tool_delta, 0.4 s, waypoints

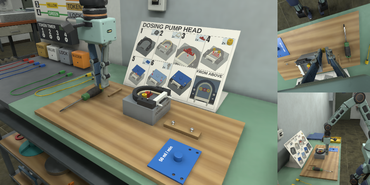R -116 248 571, 0 100 1, -82 0 57, 15. Base. Camera 1191, 0 45 89, 100 0 0

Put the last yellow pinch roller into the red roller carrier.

R422427502500500500493 B500500500
